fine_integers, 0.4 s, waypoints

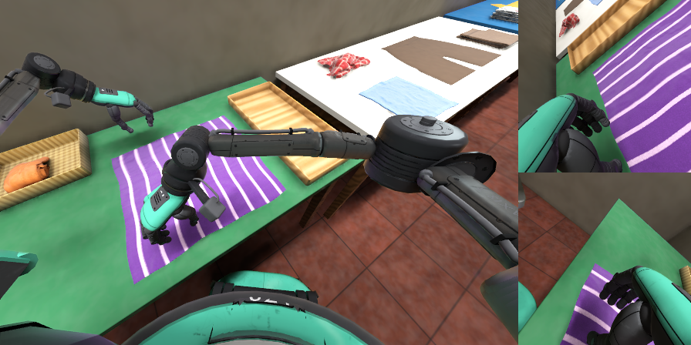R 241 201 82, -1 0 -100, -61 79 1, 46, tips 15 16 125, 21 78 125, 4 77 125, -12 78 122, -28 80 109. L 563 450 97, 1 -1 -100, -62 79 -1, 46, tips 15 -16 124, 21 -78 125, 4 -77 125, -12 -78 121, -28 -80 109. Base. Head 5 47. Camera 137 6 475, 57 6 -82, 9 -100 -1
24130,20115,8199,10063,-29695,-66,4607,1498,1645,12454,2102,7761,12527,381,7743,12546,-1216,7842,12159,-2765,8041,10945,56277,44960,9707,-10246,29622,-133,4648,1461,-1609,12440,2116,-7785,12511,417,-7730,12520,-1226,-7813,12128,-2753,-8036,10949,0,0,0,865,8199

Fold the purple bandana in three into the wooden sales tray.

25224,20723,2636,9936,-29731,-39,4644,1511,1614,12457,2081,7841,12527,380,7738,12550,-1219,7789,12156,-2760,8026,10947,56510,43644,2813,-10025,29721,-143,4665,1469,-1633,12378,2113,-7802,12512,418,-7745,12524,-1225,-7780,12130,-2748,-8090,10954,12,-31,-1,895,8176
